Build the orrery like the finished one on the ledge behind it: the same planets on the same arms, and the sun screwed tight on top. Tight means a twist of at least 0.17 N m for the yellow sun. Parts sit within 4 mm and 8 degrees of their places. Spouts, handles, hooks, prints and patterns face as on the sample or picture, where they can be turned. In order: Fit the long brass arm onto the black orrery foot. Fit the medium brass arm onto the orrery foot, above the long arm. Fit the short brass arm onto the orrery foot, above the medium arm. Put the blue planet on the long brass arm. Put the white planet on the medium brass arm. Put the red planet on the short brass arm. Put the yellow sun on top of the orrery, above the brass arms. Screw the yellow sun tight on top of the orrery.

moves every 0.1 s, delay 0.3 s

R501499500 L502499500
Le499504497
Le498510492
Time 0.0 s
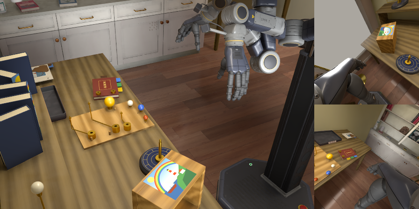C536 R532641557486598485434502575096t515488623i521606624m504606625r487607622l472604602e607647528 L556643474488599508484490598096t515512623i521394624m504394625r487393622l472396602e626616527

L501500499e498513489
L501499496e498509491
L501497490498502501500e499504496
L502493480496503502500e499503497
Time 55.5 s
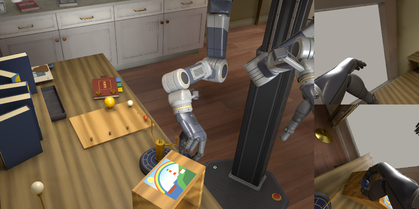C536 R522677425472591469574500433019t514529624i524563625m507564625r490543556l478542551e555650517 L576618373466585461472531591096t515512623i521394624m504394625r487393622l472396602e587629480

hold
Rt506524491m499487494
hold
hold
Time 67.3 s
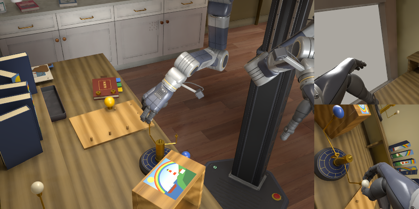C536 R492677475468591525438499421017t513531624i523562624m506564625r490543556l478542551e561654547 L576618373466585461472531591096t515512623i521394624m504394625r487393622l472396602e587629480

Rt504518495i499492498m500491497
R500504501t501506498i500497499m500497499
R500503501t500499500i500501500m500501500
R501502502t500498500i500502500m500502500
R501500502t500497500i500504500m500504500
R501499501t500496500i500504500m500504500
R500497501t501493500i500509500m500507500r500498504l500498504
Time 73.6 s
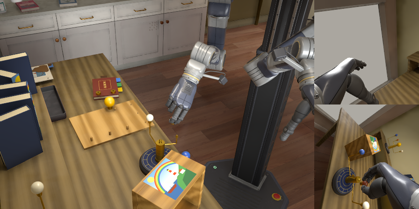C536 R515668458460591507483500402011t515534624i524560625m506561625r490543556l478542551e559654546 L576618373466585461472531591096t515512623i521394624m504394625r487393622l472396602e587629480

hold
hold
hold
hold
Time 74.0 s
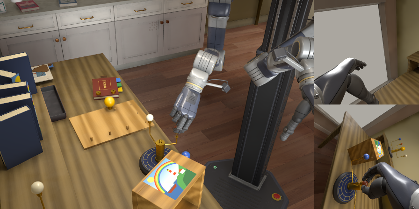C536 R517672455460591506486500401011t515534624i524559625m507561625r490543556l478542551e559654547 L576618373466585461473531591096t515512623i521394624m504394625r487393622l472396602e587629480

hold
hold
R501500502
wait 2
R500499500
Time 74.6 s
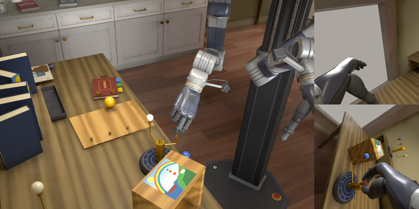C536 R517672455460591506486500401011t515534624i524559625m507561625r490543556l478542551e559654547 L576618373466585461472531591096t515512623i521394624m504394625r487393622l472396602e587629480

hold
hold
hold
hold
R502502500
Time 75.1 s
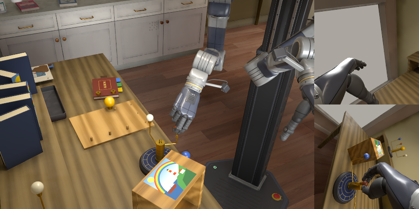C536 R516672455460591506485500401011t515534624i524559625m507561625r490543556l478542551e559654547 L576618373466585461472531591096t515512623i521394624m504394625r487393622l472396602e587629480

R502505499
R502506500
R501506501
R502506501
R503506501
R504508501t502517493i498493497m499490495
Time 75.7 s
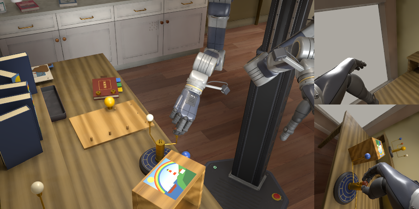C536 R517674455460591506486500401011t515534624i524559625m507561625r490543556l478542551e560654548 L576618373466585461472531591096t515512623i521394624m504394625r487393622l472396602e587629480

R503510502t503520493i498492497m499489495
Rt505522492i498492497m499488495
R500504501
hold
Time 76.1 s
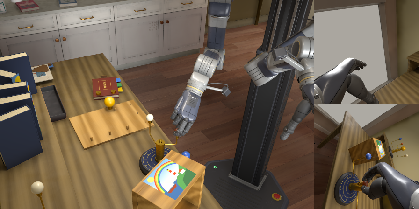C536 R517675455459591505485499401011t513534624i524558625m506561625r490543556l478542551e560654548 L576618373466585460472531591096t515512623i521394624m504394625r487393622l472396602e587629480

Rm500488495
hold
hold
R500500497t504523491
